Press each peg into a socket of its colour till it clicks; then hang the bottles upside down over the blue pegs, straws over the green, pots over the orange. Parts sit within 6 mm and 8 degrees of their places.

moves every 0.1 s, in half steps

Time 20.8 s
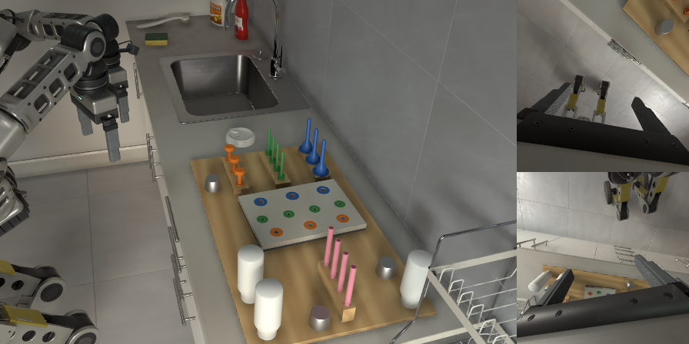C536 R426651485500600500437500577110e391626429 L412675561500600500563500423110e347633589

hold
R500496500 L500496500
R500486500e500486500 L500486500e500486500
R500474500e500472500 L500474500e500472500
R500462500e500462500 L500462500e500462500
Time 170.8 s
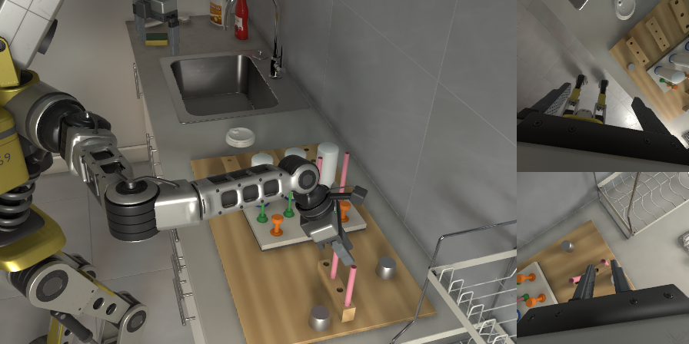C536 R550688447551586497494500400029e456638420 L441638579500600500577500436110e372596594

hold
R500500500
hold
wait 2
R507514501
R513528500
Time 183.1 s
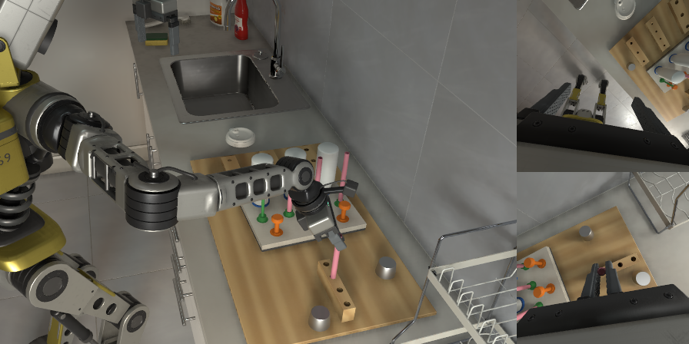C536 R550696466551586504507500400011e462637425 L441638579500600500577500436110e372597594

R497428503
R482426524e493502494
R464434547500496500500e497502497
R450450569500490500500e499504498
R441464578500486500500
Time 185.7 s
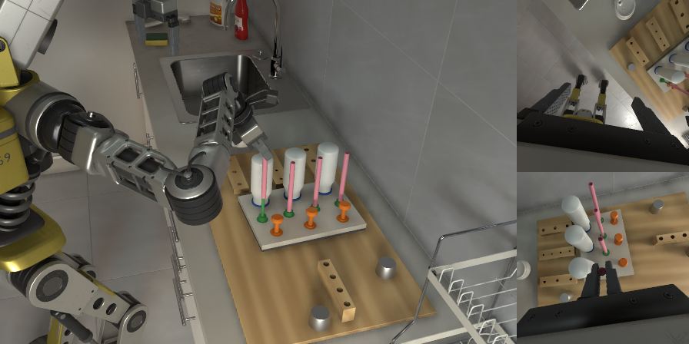C536 R511679519548586518535500406011e477645439 L441638579500600500577500436110e372596594

R500570500
R499558498
R499540498
R500518500
R500506500
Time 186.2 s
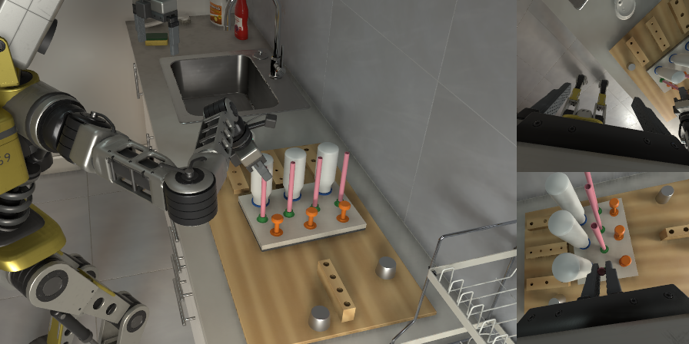C536 R511693519548586518535500406011e476644437 L441638579500600500577500436110e372596594

hold
hold
R500500500500500500518
hold
hold
hold
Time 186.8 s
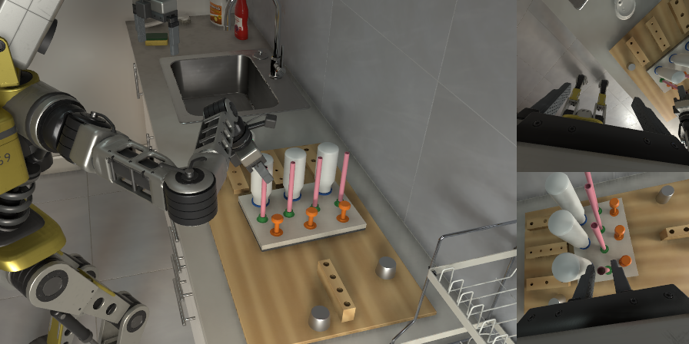C536 R511693519548586518535500406029e476644437 L441638579500600500577500436110e372596594

hold
hold
hold
R493480499
R487460495
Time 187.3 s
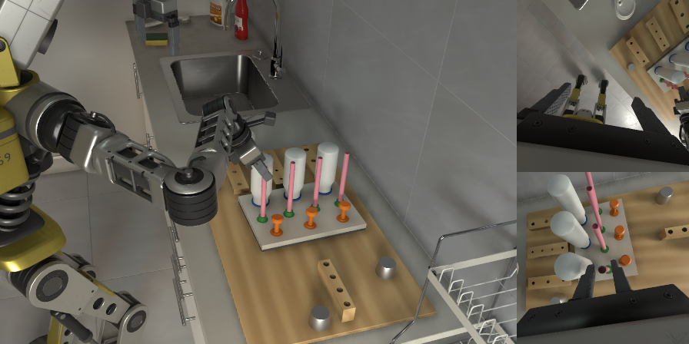C536 R510690519548586518535500406029e476644437 L441638579500600500577500436110e372596594

R485436487
R493426479500500500505
R530450469499504498500e485492481
R571482458501506497505e480490481
R592498451501506497500e479490479
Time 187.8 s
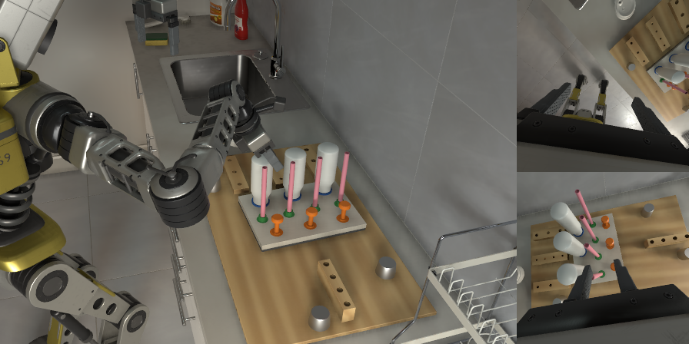C536 R515678512550585517533500406040e472641433 L441638580500600500577500436110e372597594

R594500450502506495504e484494485
R592500451502506495500e490494492
R593500453500506496505e496496495
R592500451500506496500e503502503
R593498453502506495504
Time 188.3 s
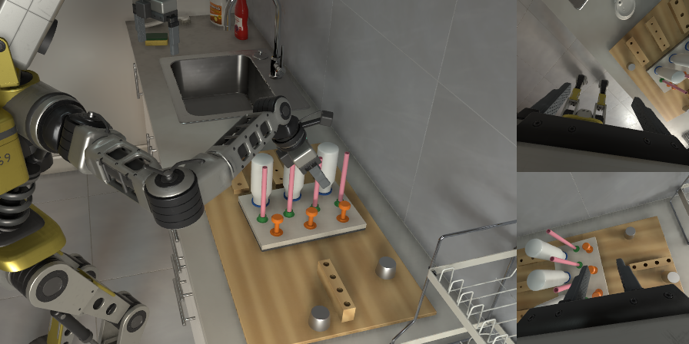C536 R543678497554583515527500404053e470640431 L441638579500600500577500436110e372597594

R593498453502508495500
R591500454500508496505
R591500454499506494500
R591502454501506493505
R591506454502506495500
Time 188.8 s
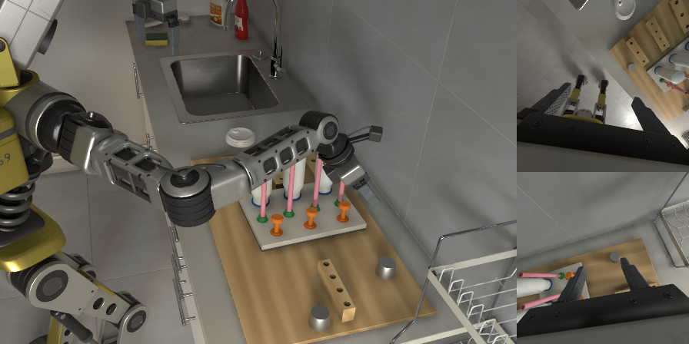C536 R565678485558581513522500402063e475644436 L441638579500600500577500436110e372597594

R582518458500506496500
R553550476
R521584493501502497500
R503600501
R498602501
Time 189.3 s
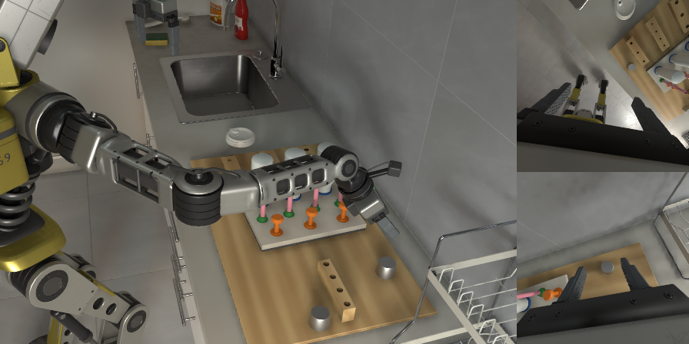C536 R577693479560579512519500402063e479647441 L441638579500600500577500436110e372597594

R498602501
R500596500500502500500
R500574500
R498550501
R498526501
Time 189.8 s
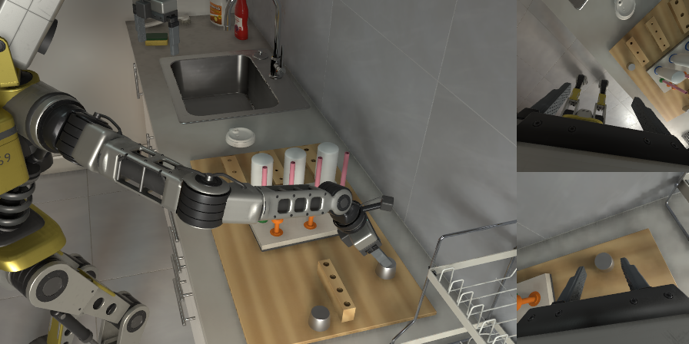C536 R577716479560579511518500402063e481652444 L441638579500600500577500436110e372597594

hold
hold
hold
R507512501
R514524502
R520536504
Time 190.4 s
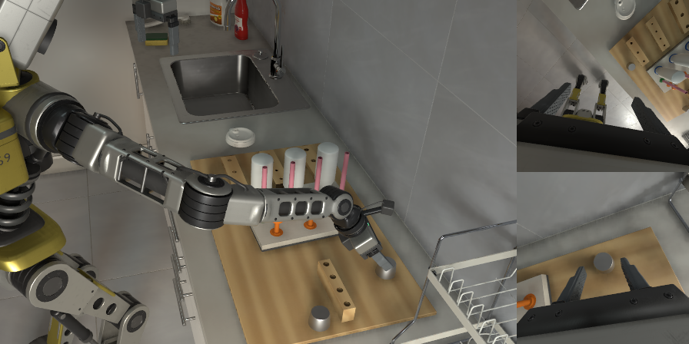C536 R578719479560579511518500402063e482654446 L441638579500600500577500436110e372597594

R522540505
R521538503
R517530503499500498500
R510516502
hold
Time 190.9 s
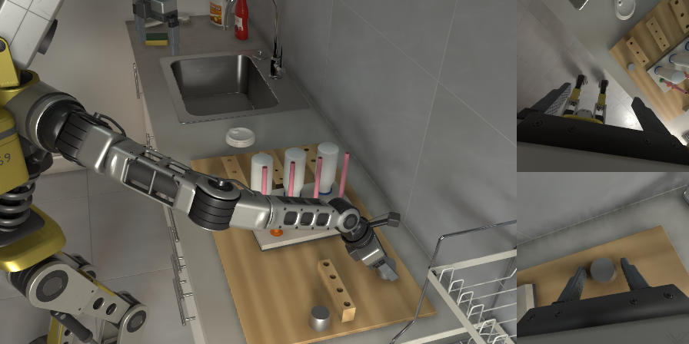C536 R583728480561579511518500402063e485661453 L441638579500600500577500436110e372597594

hold
R500500500500500500477
hold
hold
hold
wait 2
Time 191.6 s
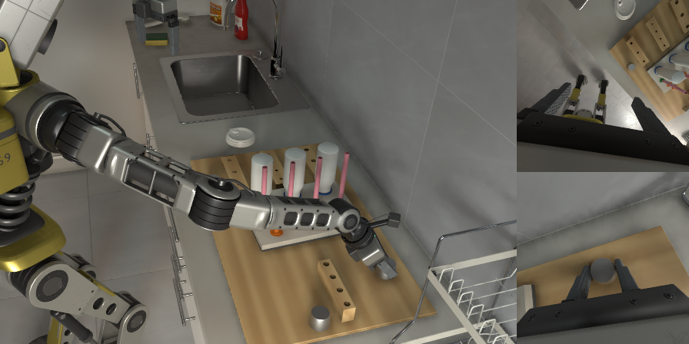C536 R583728480561579511518500402043e485661453 L441638579500600500577500436110e372597594

R500486500
R500468500
R500446500
R497434503
R490430520500492500500
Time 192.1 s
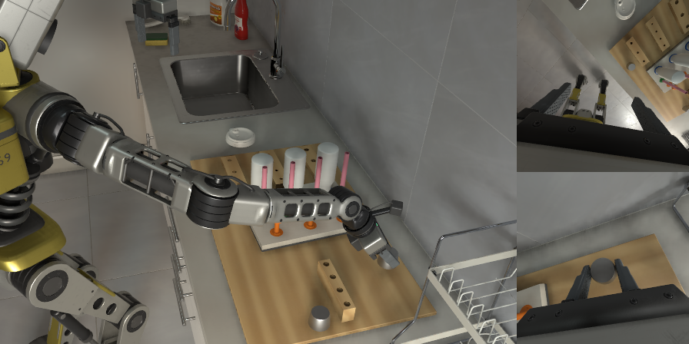C536 R583719480561579511518500402043e484656450 L441638579500600500577500436110e372597594

R481436540500482500500
R471456562500472500500
R463478577501466502500
R458490585501462502500
R457494584502460499500
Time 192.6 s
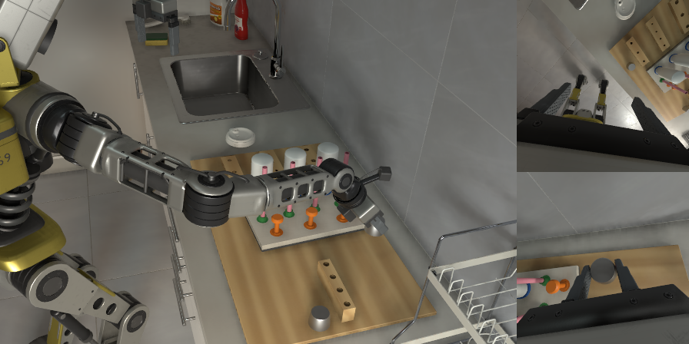C536 R576707495556579524539500408043e483653447 L441638579500600500577500436110e372597594

R457494584502462499500
R457494584500462500500
R459494578500462500500e509500514
R464498565500466500500
R475506547500474500500
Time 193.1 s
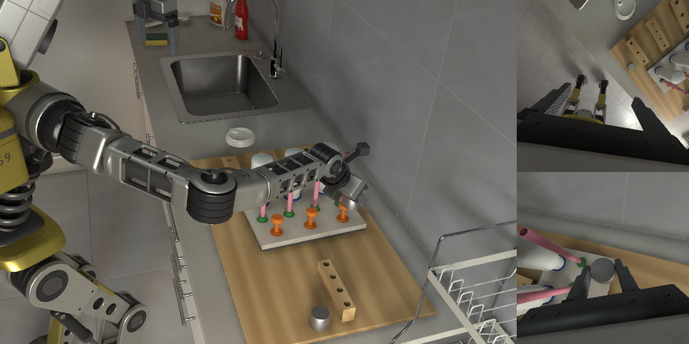C536 R564706518544579544571500430043e484653449 L441638579500600500577500436110e372597594

R482518533501480502500
R491514515
R497504503
hold
hold
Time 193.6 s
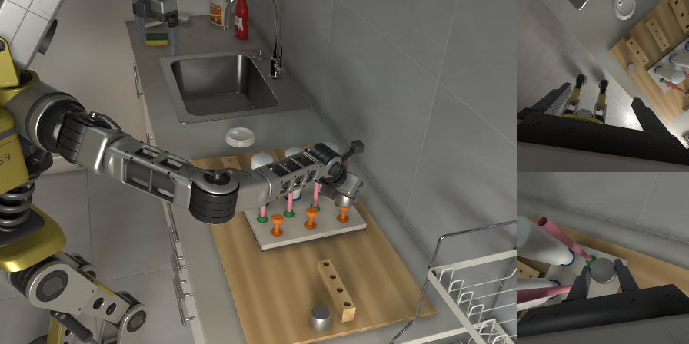C536 R561708523539579548577500436043e485655451 L441638579500600500577500436110e372597594

hold
hold
R501512497
R501524497
R502530499
R500528500
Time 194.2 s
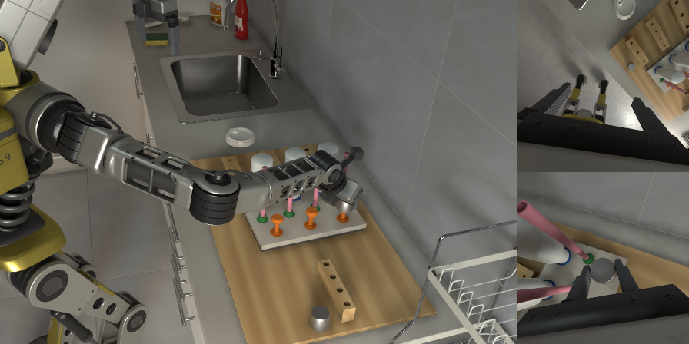C536 R562713522539579548577500436043e485656452 L441638579500600500577500436110e372597594

R500526500
R500524500
R500514500
hold
hold
R500500500500498500519
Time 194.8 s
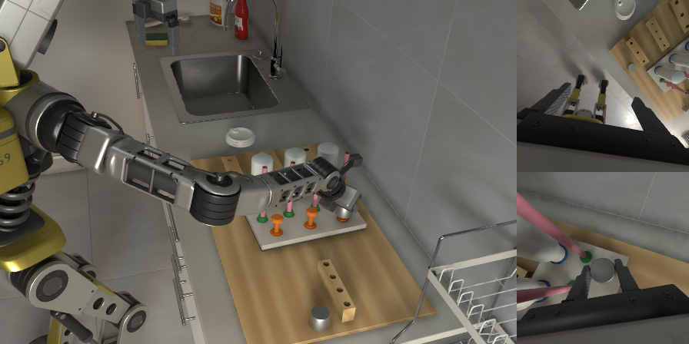C536 R562717522539579548577500436043e485657452 L441638579500600500577500436110e372597594

hold
R500500500500500500500
hold
hold
hold
R497478499
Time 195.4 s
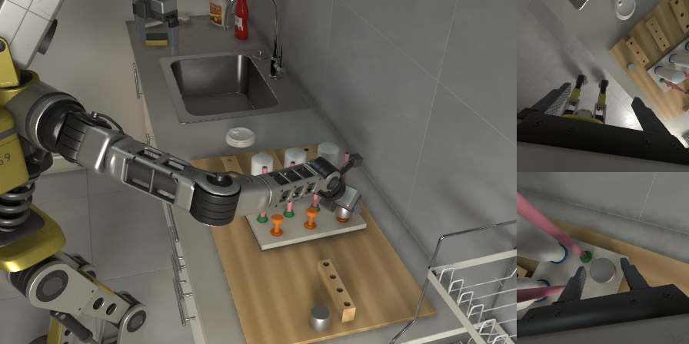C536 R562717522539579548577500437062e485657452 L441638579500600500577500436110e372597594

R496454495
R494424492
R491406491
R492396488
R488396488
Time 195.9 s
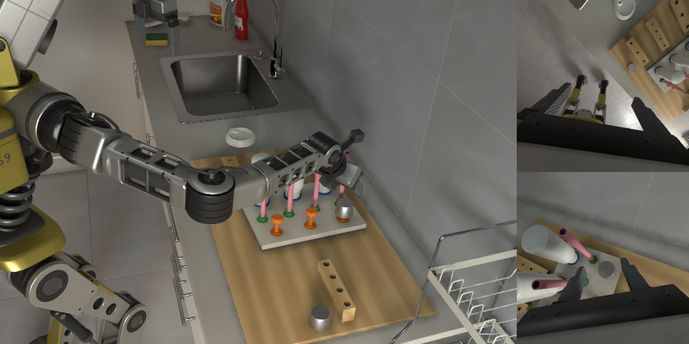C536 R560697520539579548577500436062e483651447 L441638579500600500577500436110e372597594

R476400496498498501500
R459412506
R433446522496496502500
R412478534494492505500
R402496541492492506500
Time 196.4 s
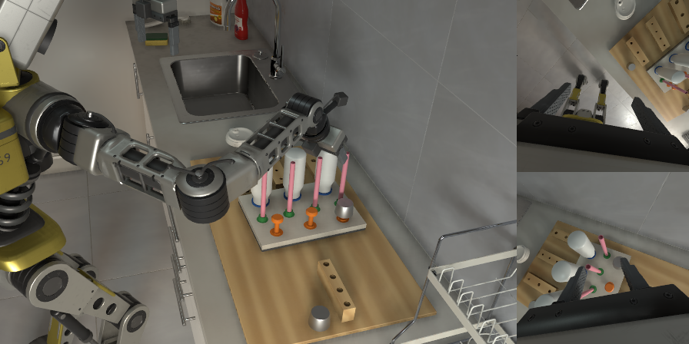C536 R546678524536581547579499439062e481647443 L441638579500600500577500436110e372597594

R400502542494492505500
R400504542494492505500
R401502543494492505500
R399502544494492505500
R399502544494492505500
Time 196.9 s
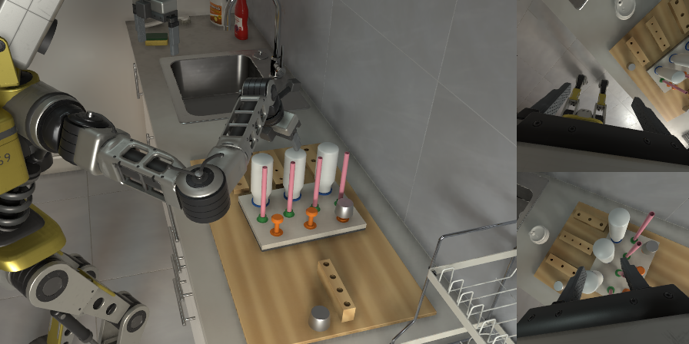C536 R521678534531584544583499444062e481648444 L441638579500600500577500436110e372597594

R400502542494490505500
R400502542494490505500e523508540
R401502543494492505500
R401500543494492505500
R400502542494492505500
